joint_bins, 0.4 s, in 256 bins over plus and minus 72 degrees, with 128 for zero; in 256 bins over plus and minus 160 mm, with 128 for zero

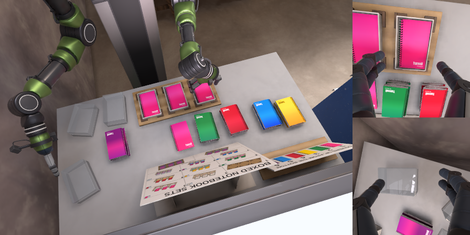R joints 32 -12 112 34 -55 111, 467 -421 160, 31 -29 -91, -91 -37 -19, 102, tips 0 -60 146, 12 59 147, -12 59 146. L joints -11 -18 112 -40 -108 -91, 298 240 102, -18 0 -98, 1 100 0, 97, tips 0 58 146, 12 -56 147, -12 -57 147. Torso joints 760. Base. Camera 755 26 881, -40 6 -91, 27 96 -6

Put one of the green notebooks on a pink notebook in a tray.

128 128 128 128 128 128 207 128 128 128 128 128 128 128 128 128 125 145 114 127 135 133 199 128 128 128 128 128 128 128 128 128 128 128 128 128
